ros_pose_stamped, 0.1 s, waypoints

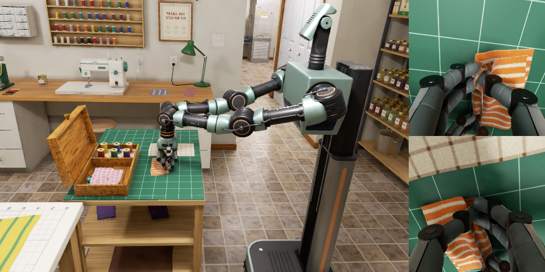R 673 -46 880, 4 2 -100, -99 13 -4, 0, tips 0 -6 147, 12 4 148, -12 6 148. L 667 52 888, 0 -2 -100, 100 9 0, 0, tips 0 7 146, 12 -5 148, -12 -4 148. Base. Camera 569 1316 1582, -4 -92 -40, -100 3 3
right_pose: {position: {x: 0.6733, y: -0.0462, z: 0.8802}, orientation: {x: -0.658, y: 0.752, z: -0.007, w: 0.021}}
right_gripper: {position: 0.0000}
right_thumb: {thumb_x: 0.0000, thumb_y: -0.0061, thumb_z: 0.1468}
right_index: {index_x: 0.0115, index_y: 0.0043, index_z: 0.1483}
right_middle: {middle_x: -0.0115, middle_y: 0.0060, middle_z: 0.1476}
left_pose: {position: {x: 0.6666, y: 0.0515, z: 0.8875}, orientation: {x: 0.673, y: 0.740, z: -0.007, w: 0.008}}
left_gripper: {position: 0.0000}
left_thumb: {thumb_x: 0.0000, thumb_y: 0.0072, thumb_z: 0.1464}
left_index: {index_x: 0.0115, index_y: -0.0049, index_z: 0.1476}
left_middle: {middle_x: -0.0115, middle_y: -0.0038, middle_z: 0.1480}
base: {forward: 0.0000, left: 0.0000, turn_left: 0.000}

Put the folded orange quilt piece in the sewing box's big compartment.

right_pose: {position: {x: 0.6726, y: -0.0460, z: 0.8904}, orientation: {x: -0.658, y: 0.753, z: -0.001, w: 0.018}}
right_thumb: {thumb_x: 0.0000, thumb_y: 0.0108, thumb_z: 0.1382}
right_index: {index_x: 0.0115, index_y: -0.0099, index_z: 0.1415}
right_middle: {middle_x: -0.0115, middle_y: -0.0067, middle_z: 0.1415}
left_pose: {position: {x: 0.6668, y: 0.0517, z: 0.8945}, orientation: {x: 0.673, y: 0.740, z: -0.003, w: 0.006}}
left_thumb: {thumb_x: 0.0000, thumb_y: -0.0086, thumb_z: 0.1385}
left_index: {index_x: 0.0115, index_y: 0.0077, index_z: 0.1418}
left_middle: {middle_x: -0.0115, middle_y: 0.0104, middle_z: 0.1412}
base: {forward: 0.0007, left: 0.0001, turn_left: 0.000}
